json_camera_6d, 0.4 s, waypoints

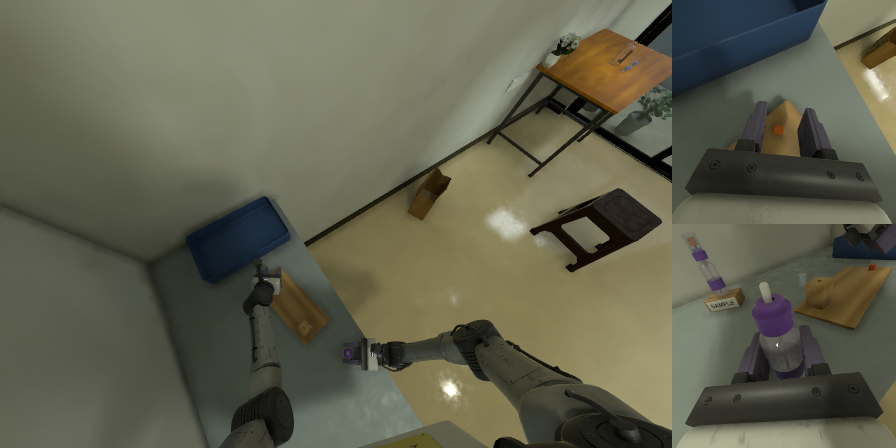R 37 446 821, -100 1 9, 3 -90 44, 38. L -247 191 926, 3 -35 94, 100 4 -2, 40. Base. Camera 987, 0 -44 -90
{"right": {"position": [0.037, 0.446, 0.821], "rotation": [-0.086, -0.441, -0.893, 0.029, -0.897, 0.441], "gripper": 0.038}, "left": {"position": [-0.247, 0.191, 0.926], "rotation": [0.027, -0.936, -0.350, 0.999, 0.035, -0.016], "gripper": 0.040}, "base": [0.000, 0.000, 0.000]}

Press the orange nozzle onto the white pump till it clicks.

{"right": {"position": [0.037, 0.446, 0.821], "rotation": [-0.085, -0.442, -0.893, 0.029, -0.897, 0.441], "gripper": 0.001}, "left": {"position": [-0.247, 0.210, 0.960], "rotation": [0.026, -0.937, -0.349, 0.999, 0.034, -0.017], "gripper": 0.034}, "base": [0.000, 0.000, 0.000]}
